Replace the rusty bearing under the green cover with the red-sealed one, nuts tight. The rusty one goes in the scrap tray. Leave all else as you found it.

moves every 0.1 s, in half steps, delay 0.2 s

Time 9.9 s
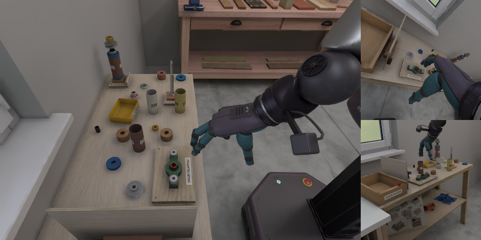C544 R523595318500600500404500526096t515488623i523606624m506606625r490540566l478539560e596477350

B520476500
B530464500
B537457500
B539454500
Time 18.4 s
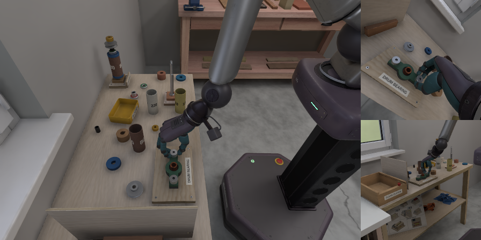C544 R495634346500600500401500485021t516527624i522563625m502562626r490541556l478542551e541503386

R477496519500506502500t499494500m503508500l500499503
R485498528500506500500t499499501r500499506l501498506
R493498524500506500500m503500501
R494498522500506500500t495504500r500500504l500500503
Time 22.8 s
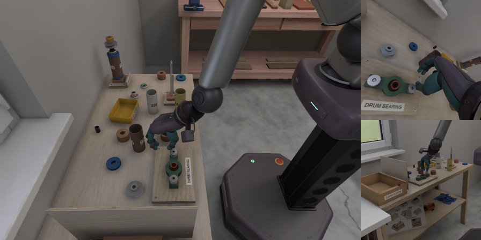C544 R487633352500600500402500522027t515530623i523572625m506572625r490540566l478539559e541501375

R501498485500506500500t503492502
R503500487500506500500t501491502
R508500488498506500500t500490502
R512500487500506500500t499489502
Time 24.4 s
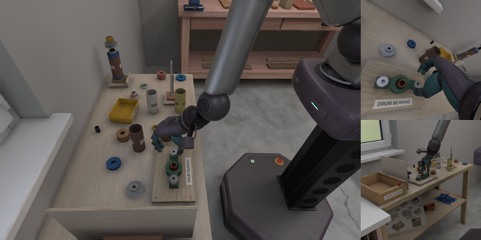C544 R492632349500600500407500536045t511513624i523572625m506572625r490540566l478539559e542501372

R526500517500514502500t501510500
R522504489500526502500t502509499
R516504468500544500500t503502500
R510504469500560500500t503499500
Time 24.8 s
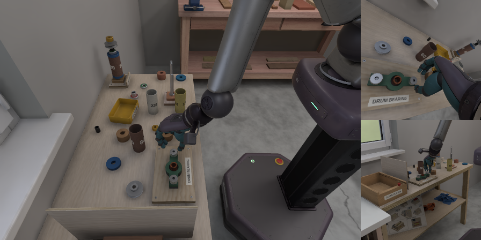C544 R495633352499600500409499542034t512523624i523572625m506572625r490540566l478539559e542500372

R506500482500562500500
R505500493500552500500t501498500
R504500499500534498500
hold
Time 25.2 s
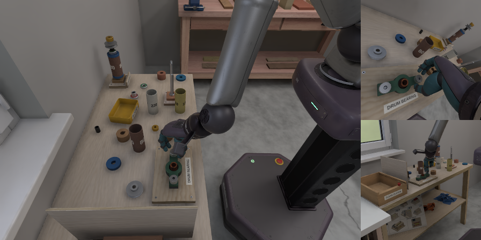C544 R495633348499600500427499568035t515522624i523572625m506572625r490540566l478539559e540503365

hold
R502498502500502500500
hold
hold
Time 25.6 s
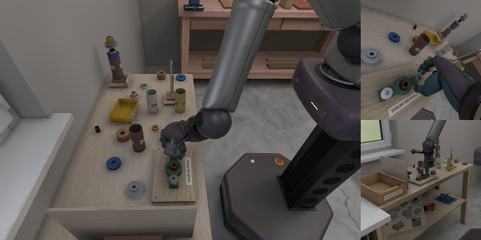C544 R496633348500600500432500573036t515521624i523572625m506572625r490540566l478539559e540504365

R500500502t500505500i501495500m500495500
hold
Rt500505500i500495500m500495500
R502500500t500504500i500495500m500495500
Rt500504500i500495500m500495500
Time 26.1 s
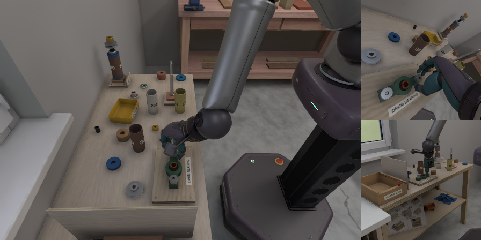C544 R496633348500600500432500573027t515526624i524567625m506568625r490540566l478539559e540504365

R502500500500494500500t500504500i500495500m500495500
R500498502500458500500t500504500i500495500m500495500
R500498502500418500500t500501500i499500500m500500499
R500498502500386500500t501508498i499496499m500496498r500500499e515472552
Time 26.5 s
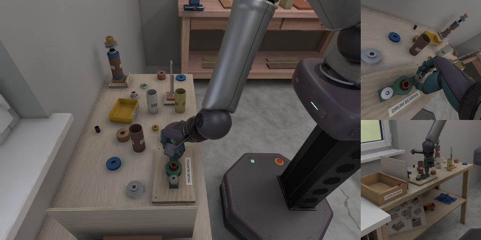C544 R495633348500600500429500570019t515529625i524563626m506563626r490540566l478539559e540504365

R504498501500372500500t502518494i498492497m500492496r500500497l501500497
R505498503500366500500t502525491i499489496m500489496
R505498503498364500500r500500497e505508650
R505498503498362500500t500524491m499489496r500500497l501501498
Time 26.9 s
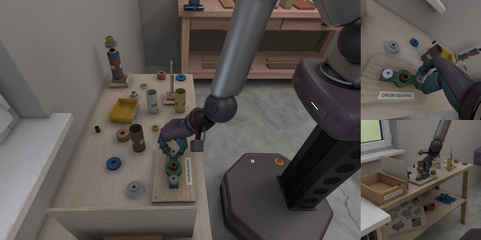C544 R495633347500600500401500513016t517530624i523559625m506562625r490540563l479539557e542500375

R505498503498362500500l501501498
R503498503498360500500r500500497l500501498
R501498504498360502500l500500498
R499496506498362502500r500501497l500500498e520626663
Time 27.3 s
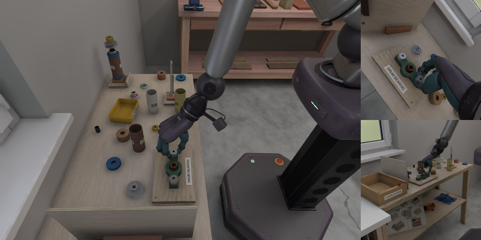C544 R496634347501600500419501442014t516531624i524558624m505562625r490540560l479540555e543506402

R497496507498368502500
R497492507498400502500r500501498l500501498
R497490505
R497490503498474500500
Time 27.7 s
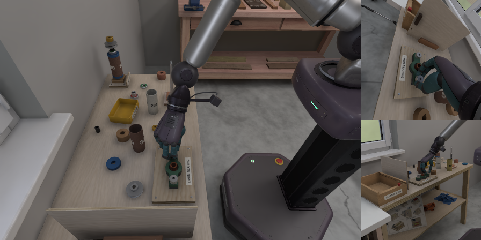C544 R496633348501600500476501403014t517531624i524558624m505562625r490541558l479540552e545524423

Rt499523492m501488495r500501499l500501499
hold
hold
Rt498522492i498491497r499501499
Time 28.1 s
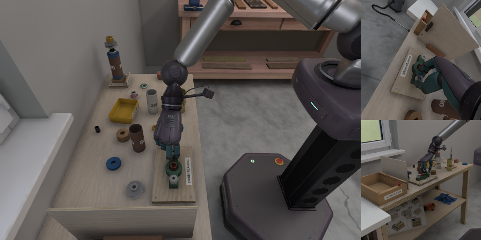C544 R496633348500600500488500401014t517532624i524559625m506563626r490542556l478542551e545527424

R498492498
Rt499512496i498495498m500492497r500501500
R498496498t500501500i500499500m500499500r501500500
R498498498500522500500t500498500i500502500m500502500
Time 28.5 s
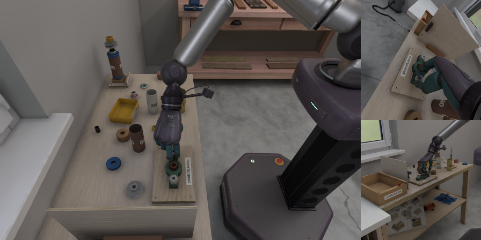C544 R496633348501600500488500401015t517531624i524560625m507563626r490543556l478542551e545527424

R498500498500560500500t500496500i500504500m500504500r500499500
R500500498500598500500t499493499i500509499m500508499r500499502l500499501
R502500498500624500500t499493500i500509500r499499504l500498504
R502498500500634502500t499496500i499506500m500503499l501497504
R500496502500638502500i499502501r500499506l501499505e481394314
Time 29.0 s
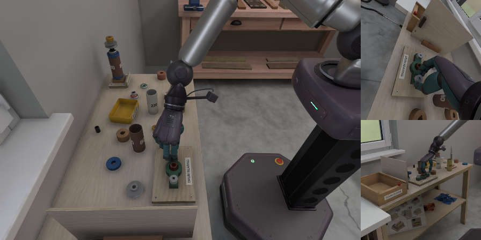C544 R496633348501600500457500410027t516525624i525567625m507570626r491542557l478541551e545516418

R497496505501640504500t499500500m500499500
R498496509503638503500r500499504l500500503e490440298
R500496508503636503500e498462306
R502496508504632501500r500500502l500500502e504480327
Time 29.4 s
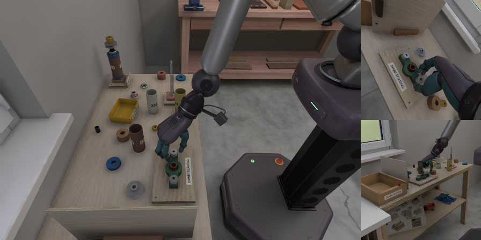C544 R496633347501600498407500462033t515523624i524571626m507571625r490540563l479540557e542502389

R503496503502630502500e506496356
R502498502502632500500
R506500499502626500500
R510502498502592498500
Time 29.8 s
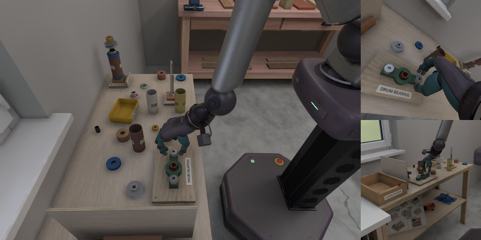C544 R495633348499600499405499532033t515523624i524570626m507571625r490540565l478539559e543500366

R510502498501552496500
R508502498
R504500499
hold
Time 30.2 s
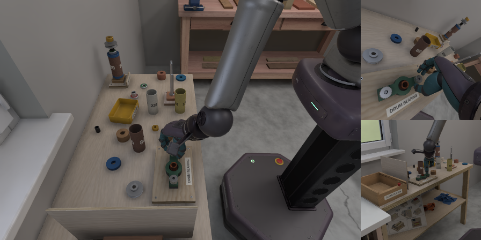C544 R495633348499600500431499572033t515523624i524570626m507571625r490540566l478540559e542502360

hold
hold
hold
R502500502t500505500i500494500m500495500
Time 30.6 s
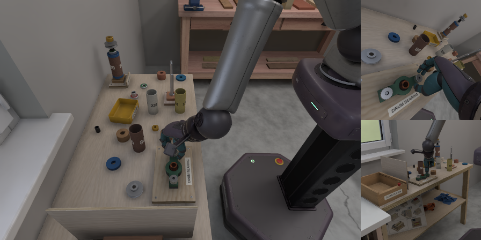C544 R496633348500600500432500573033t515523624i524570626m507571625r490540566l478540559e542502360

hold
R502502502i500494500m500495500
Rt500504500i500494500m500495500
Rt500504500i500494500m500495500
R500498500500494500500t500504500i500499499m500495500
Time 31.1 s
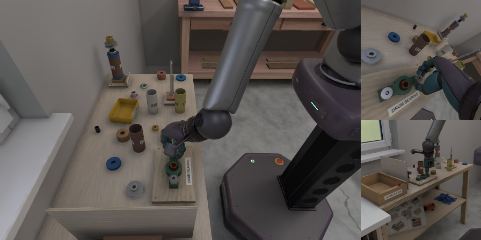C544 R496633348500600500432500573021t515528624i524564626m507565625r490540566l478540559e542503359

R500498500500460500500t500503499i499496499m500498499
R500498500498422502500t501512496i499492497m499495497r500500498l501500499
R500498502498394500500t502518494i498489497m499492496r500500497l501500497
R504498501500382498500t502517495i499491497m500493497e500484588
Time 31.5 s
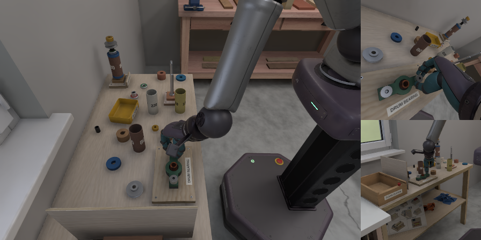C544 R495633348499600500421499561018t515529624i524561625m506562625r490540565l479540559e543501360

R505498503500380498500t502519494m500493497r500500497l500500498e493498632
R504496501500374500500t503521493i498491497m500492497r500500497l500500498
R504496501498368500500t503524491i498490496m500491496l500500498
R504496499498362500500r500500497l501501498
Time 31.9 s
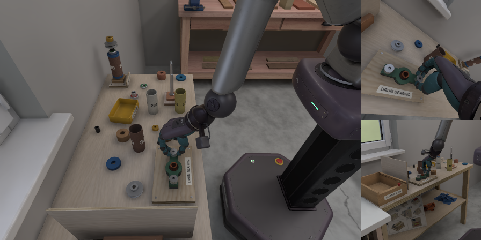C544 R495634348501600500400501501016t515530624i524560625m506561625r491540561l479540556e542500376

R504498499498356500500t502523492l500501498
R502496502498352502500t503523492i498490497r500501497l500501498
R501494504498358502500e522632690
R499492506498396502500t506523492i498492498r499501498l500501498
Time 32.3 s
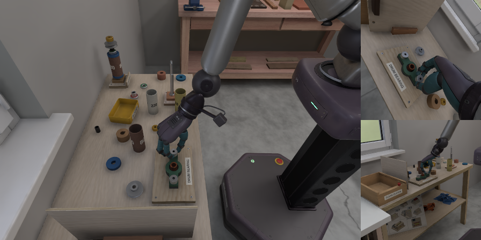C544 R496634347502600500427501431015t513530624i524558624m506562625r491540558l479541553e544508406

R499488504498440502500
hold
Rt502523492i498489496m499490496r500502499
R502490500498498500500
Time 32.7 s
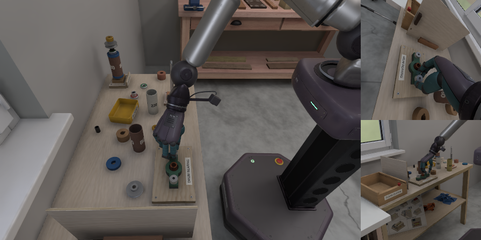C544 R496633348500600500465501406016t517530624i524560626m506562625r490541556l478542551e546521422

hold
hold
hold
R502496500t500511497i499494498m500495498
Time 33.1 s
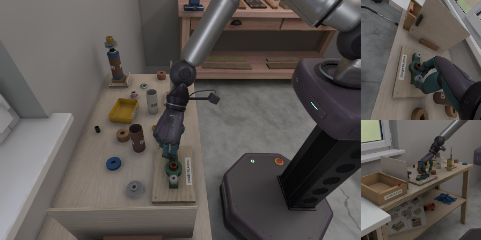C544 R496633348500600500466500406015t517531624i524560626m506562625r490543556l478542551e546522423

R502498500500508500500t500500499i500499500m500499500
R502500498500546500500t500498500i500502500m500502500
R503500497500590500500t500497500i500504500m500504500
R504500499500624500500t500493500i500511499m500509499r500499502l500499501e480382339
R502498502500640500500t500493500i499509500m500507500r500497503l501497503e479384296
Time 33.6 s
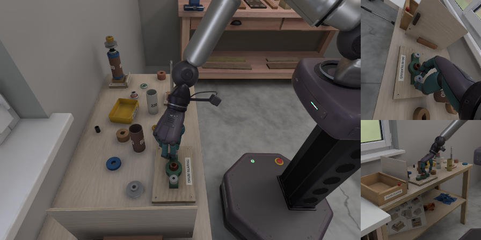C544 R496633347501600499449500414021t516527624i525562626m506564625r490543556l478542551e546517418

R498496509502644502500t499497500r500498506l500498505e485410282
R496496511505640503500i499501500r500499504l500499503
R499496513505634503500m501500500l500500502
R500496510504628501500r500500502l501500502e509480322
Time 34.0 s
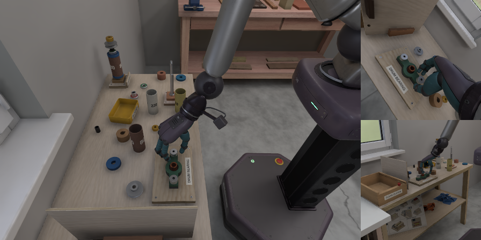C544 R496633347501600498404500472034t515522624i524571626m506571625r490540561l478539555e543501388

R502496508504626501500e508498363
R501496506502630502500r500500502e498516402
R505500503502626500500r500500502l500500502
R511502502502594498500r500500502
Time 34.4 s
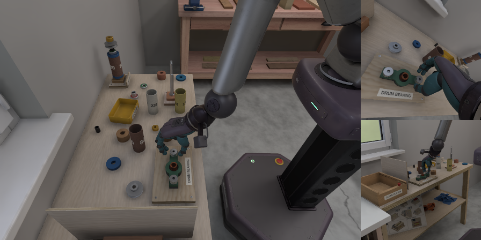C544 R494633348498600499408499540033t515522624i523571625m507570625r490540563l479539557e543499365

Rr500500502l500500502
hold
Rr500500501
hold
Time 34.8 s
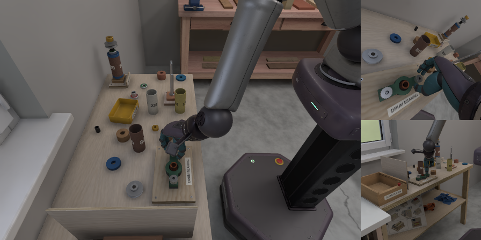C544 R495633348499600500431499573033t515522624i523571625m507570625r490540565l478539559e542502360

Rt500501500i500499500m500499500
Rt500505500i500495500m500495500
R500500502
Rt500505500i500495500m500495500
Rt500504500i500495500m500495500
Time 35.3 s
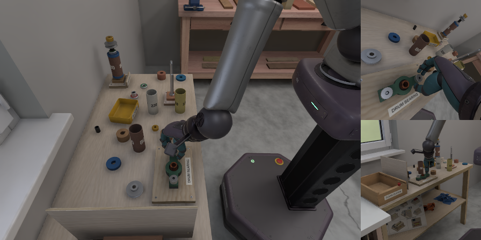C544 R496633348499600500432499573028t515525624i524568626m507568625r490540566l479539560e542502360

R502500502t500504500i500495500m500495500
Rt500504500i500494500m500497500
R500500500500476500500t500505499i500497499m500497499
R500498500500438500500t501514496i499494498m499493497r500500498l500500498
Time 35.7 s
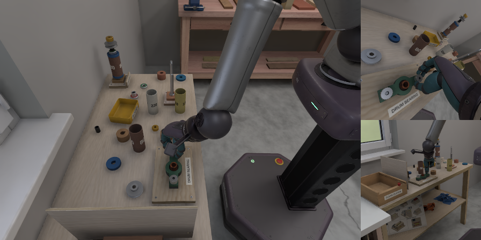C544 R495633348499600500432499573019t515529625i524563626m507563626r490540566l479539560e542503360

R500498500500404500500t502522492i498490496m499489495r500500497l501500497e516474519
R502498502500386500500t502524491i498490496m499489495e507478562
R505498503500380498500t502525491i498489496m500488495r500500497l501501497e496492615
R504498501500376498500r500500497
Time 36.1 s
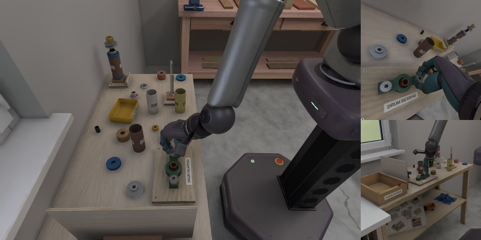C544 R495633348499600500412499547016t515530624i523560625m506562625r490540564l479539557e543500363

R502498502498370500500l500500498
R504498499498364500500r500500497l500500498
R504498499498358500500
R504498501498352500500r500501497l500501498
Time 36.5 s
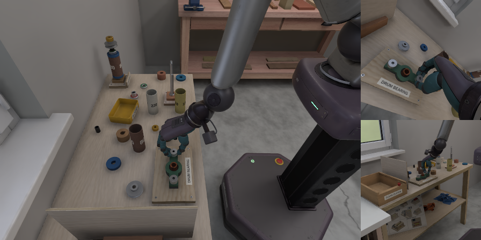C544 R495633348501600500402501482015t515530624i523560625m506561625r490540560l479540555e542501387

R503496503498350502500e524628710
R499494506498378502500t505525491i499492497l500501498
R499490506497424503500r499501499
R499488504497464503500
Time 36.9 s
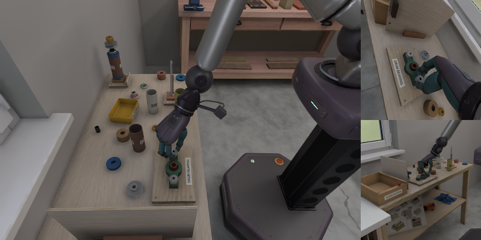C544 R496633347501600501444501417015t513530624i523559625m506562625r491541557l479541552e545516417

hold
Ri498490497r500501499l500501499
hold
hold
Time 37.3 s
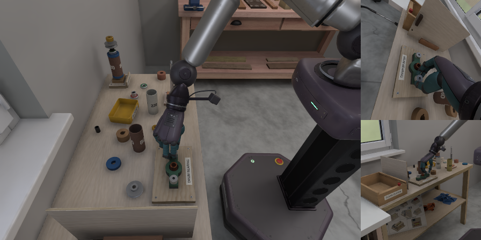C544 R496633348500600500466500406015t516531624i524561625m507562626r490542557l478541551e546521423

R500496500t501517494i498492497m499491496
R500498500500508500500t500505499i500498499m500497499
R502500498500546500500t500499500i500501500m500501500
R502500498500590498500t500497500i500503500m500504500
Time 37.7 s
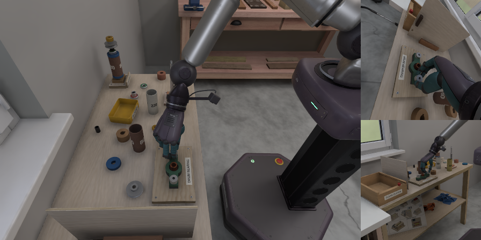C544 R496633348500600499465499406016t516530624i524561625m506562626r490542556l478542550e546521423

R503500497500624498500t500496500i500506500m500506500r500500501l500499501
R502498500500640500500t500493500i500509500m500508500r500499502l500498504e479388296
R499496506502642502500i500506500m500505500r500498506l501497504e484410279
R498496511505640503500t499498500r500499504l501499505
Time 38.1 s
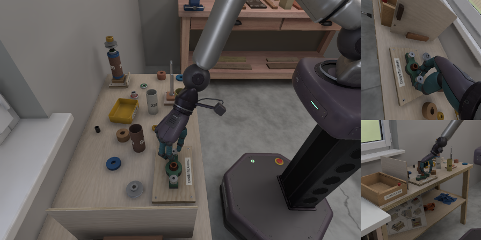C544 R496633346502600498422500438028t516525625i524567625m507568626r490542557l478541552e544507404

R499496513505634503500l501500503e504460299
R500496510504628501500r500500502l500500502e509480322
R502496508504626501500l500500502e508498363
R503496503502630502500r500500502e499514400
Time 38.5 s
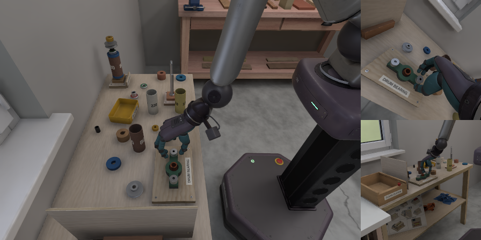C544 R495633347500600498400500507033t515523625i524570625m506571626r490541561l478540556e543499373

R507500503502626500500r500500502l500500502
R510502500502594498500r500500502
R512504499501554496500r500500502l501500501
R508502500r500500502
